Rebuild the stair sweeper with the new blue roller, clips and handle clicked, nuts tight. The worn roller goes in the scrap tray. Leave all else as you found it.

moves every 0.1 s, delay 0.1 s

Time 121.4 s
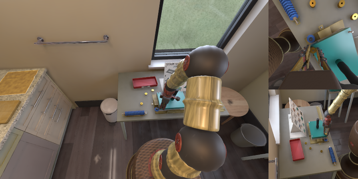C553 R561715367500600500517501599023e552556313

R499498499500448500500
R499498498500448500500
R500498498500448500510
R500498498500448500500
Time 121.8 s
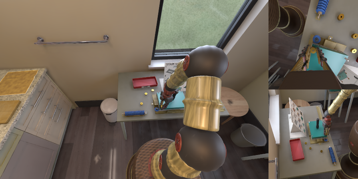C553 R561715367500600499444500583023e552556313

R500498499500452500500
R500499499500470500500
R500499499501493500500
R500499499500521500500
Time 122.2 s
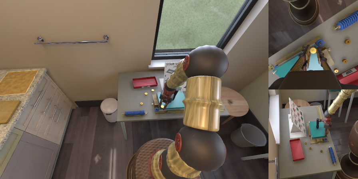C553 R561715367500600500409500541023e552556313

R500499499500544500500
R500499499500554500500
R499498499500555500500
R499498499500555500500
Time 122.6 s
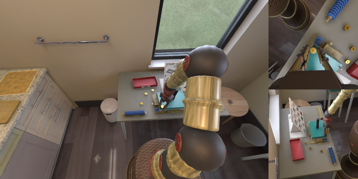C553 R561715367500600499450500587033e552556313

R500498499500556500500
R500498499500556500500
R500498499500555500500
R500499499500555500500
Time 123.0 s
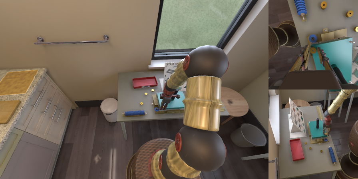C553 R561715367499600499531501595033e552556313

R500499499500555500500
R500498499500555500500
R500498499500556500500
R500498499500556500500
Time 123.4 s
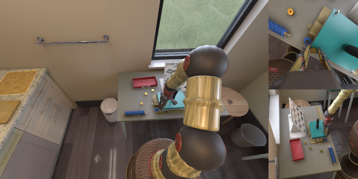C553 R561715367499600500591501542033e552556313

R500499498500555500500
R499499498500555500500
R499499499500555500500
R500498499500555500500
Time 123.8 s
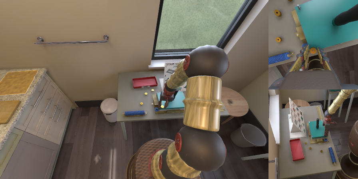C553 R561715367500600500592500461033e552556313

R500498499500555500500
R500498499500556500500
R500499499500556500500
R499499499500555500500
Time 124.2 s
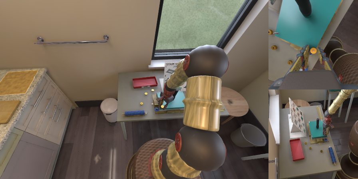C553 R561715367500600500534500406033e552555313

R499499498500555500500
R500498499501555500500
R500498499501555500500
R500498499500556500500
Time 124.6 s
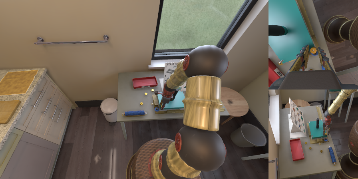C553 R561715367500600500454500411033e552555313

R500499499500556500487
R500499499500555500500
R499498499500551500500
R499498499500532500500
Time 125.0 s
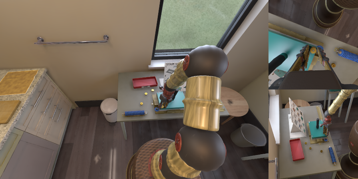C553 R561715367500600500404500474032e552556313

R500498499501512500500
hold
hold
R500499499500499500494
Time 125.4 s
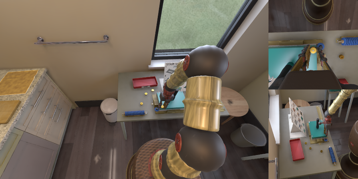C553 R561715367500600500400500493024e552555313

hold
hold
R500499499500477500500
R500499499500454500500
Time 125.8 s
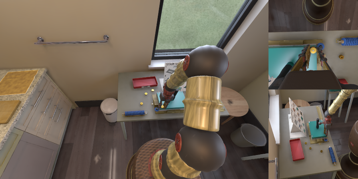C553 R561715367500600500401500489023e552555313

R500499499500446500500
R500499499500445499500
R500499499500444499500
R500499499500444500500
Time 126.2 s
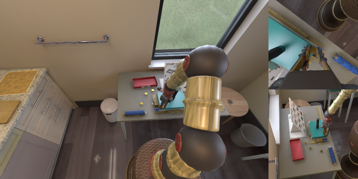C553 R561715367500600500440500420023e552555313

R501499499500445500500
R501499499500445500500
R501499499500445500500
R500499499500445500500
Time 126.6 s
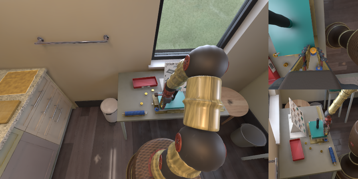C553 R561715367500600500518500402023e552555313

R500499500500444500500
R500499500500444500500
R500499500500445500500
R500499500500445500500
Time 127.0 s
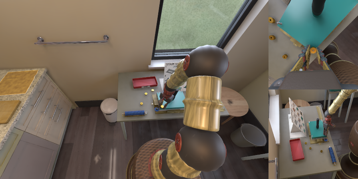C553 R561715367499600500585500447023e552556314

R500499500500444500500
R500499499500444500500
R500499499500445500500
R500499499500445500500
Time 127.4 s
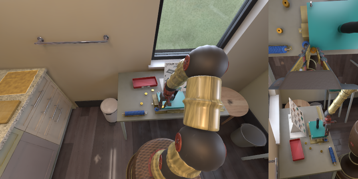C553 R561715367499600500596501526023e552556313

R500499499500444500500
R500499499500444500500
R499499499500445500500
R499499499500445500500
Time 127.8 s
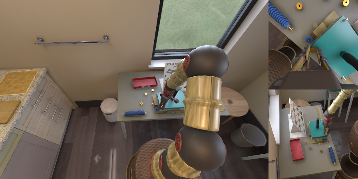C553 R561714367500600499546501589023e552556313

R499499499500445500500
R499499499500444500500
R499499499500444500500
R500499498500445500510
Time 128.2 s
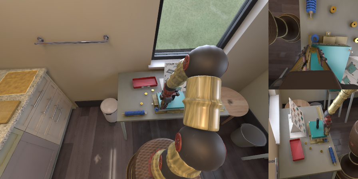C553 R561714367500600499465501594023e552556313

R500499498500445500500
R500499498500448500500
R500499498500467500500
R500498499500492500500
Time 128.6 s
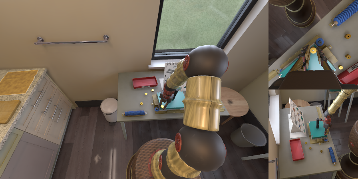C553 R561715367500600500410500543030e552555313

R500498499500521500500
R499498500501544500500
R499498499501554500500
R500498499500556500500
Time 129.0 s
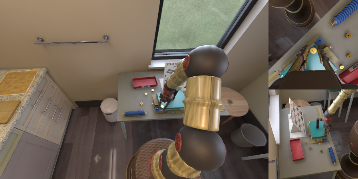C553 R561714367500600500434500575033e552555313

R500499499500556500500
R500499499500555500500
R500498499500555500500
R500498499500555500500
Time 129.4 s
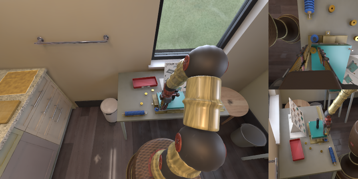C553 R561715367500600499510501599033e552555313

R500498499500555500500
R500499499501555500500
R500499499501556500500
R499498499500556500500
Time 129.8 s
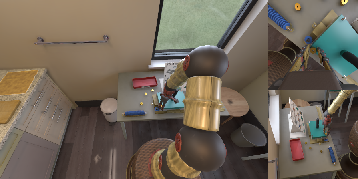C553 R561715367500600500580500560033e552555313

R499498499500555501500
R500498499500555500500
R500499499500555500500
R500499499500555500500
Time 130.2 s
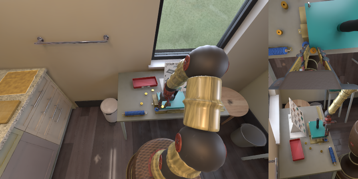C553 R561714367500600500598500481033e552555313

R500499499500556500500
R500498499500556500500
R499498499501555500500
R500498499501555500500
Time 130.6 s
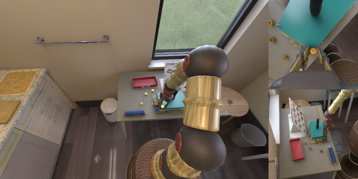C553 R561715367500600500552500415033e552555313

R500498498500555500500
R500498499500555500500
R499499499500555500500
R500499499501556500500
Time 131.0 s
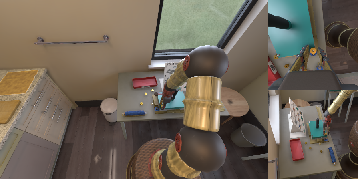C553 R561714367500600500473500404033e552555313

R500499499501556500500
R500498499500555500486
R500498499500555500500
R500498499501552500500
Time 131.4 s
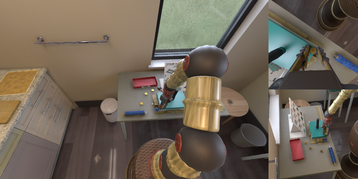C553 R561714367500600500411500455033e552556313

R499498499501532500500
R499498499500511500500
hold
R500498499500500500500
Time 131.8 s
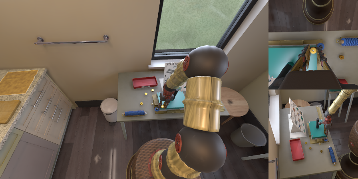C553 R561714367500600500400500493024e552556313

R500498499500500500494
hold
hold
R500498499500477500500
R500498499500454500500
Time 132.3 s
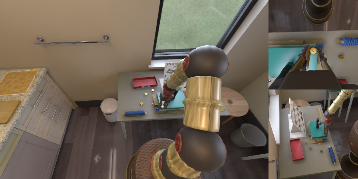C553 R561714367500600500402500480023e552556313

R500498499500445500500
R500498499500445500500
R500498499500445500500
R500498499500445500500
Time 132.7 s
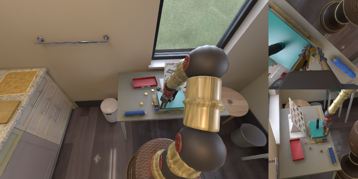C553 R561714367500600500448500415023e552555313

R500498499500444500500
R500498499500444500500
R500498499500445500500
R500498499500445500500
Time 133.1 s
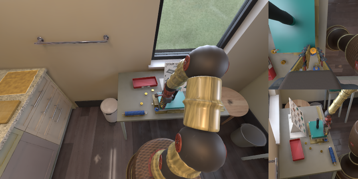C553 R561714367500600500528500404023e552555313

R500498499500444500500
R500498499500444500500
R500498499500445500500
R500498499500445500500
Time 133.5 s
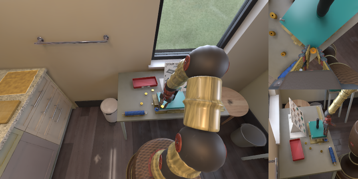C553 R561714367499600500590501456023e552555313

R500498499500444500500
R500498499500444500500
R500498499500445500500
R500498499500445500500
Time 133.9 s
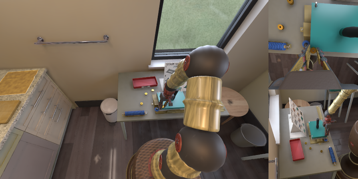C553 R561714367499600500593501536023e552555313

R500498499500444500500
R500498499500444500500
R500498499500445500500
R500498499501445500500
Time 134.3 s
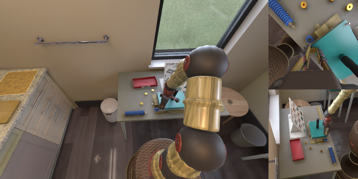C553 R561714367500600499536501593023e552556313

R500498499501445500500
R500498499500445500500
R500498499500444499500
R500498499501444500510
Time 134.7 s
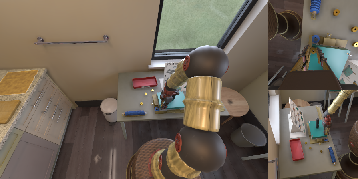C553 R561714367500600499456501590023e552556313

R500498499500445500500
R500498499500449500500
R499498499501467500500
R500499499501492500500
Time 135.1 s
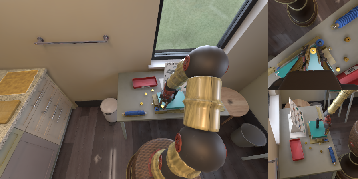C553 R561714367500600500409500541029e552555313

R500499499500521500500
R500499499500544500500
R499498499500554500500
R499498498500555500500
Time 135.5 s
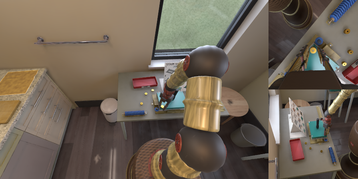C553 R561714367500600500442500581033e552555313

R500498499500555500500
R500499499500556500500
R500499499500556500500
R500498499500555500500
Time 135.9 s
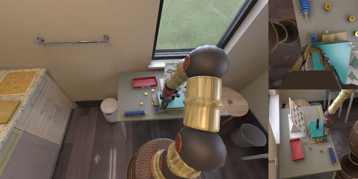C553 R561714367500600500521500598033e552555313

R500498499500555500500
R500498499500555500500
R500499499500555500500
R500499499500556500500
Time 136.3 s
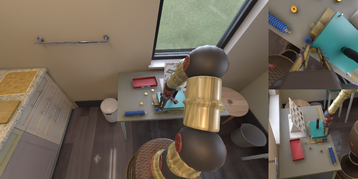C553 R561714367500600500586500551033e552555313

R499499499500556500500
R499498499501555500500
R500498499501555500500
R500498498500555500500
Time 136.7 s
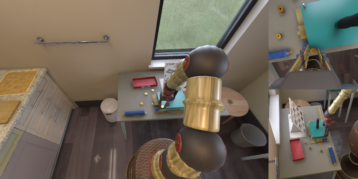C553 R561714367500600500596500471033e552555313

R500499498500555501500
R500499499500555500500
R500498499500556500500
R499498499500556500500
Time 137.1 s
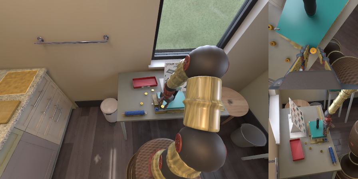C553 R561714367500600500543500410033e552555313

R500498499500555500500
R500498499501555500500
R500498499501555500500
R499499499500555500500
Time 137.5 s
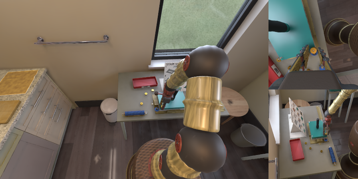C553 R561714367500600500463500407033e552555313

R499499499500555500500
R500499499500556500483
R500498499500556500500
R500498499501551500500
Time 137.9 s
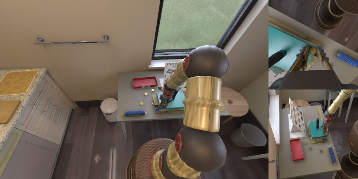C553 R561714367500600499406500465033e552555313

R500498499501532500500
R500499499500512500500
hold
hold
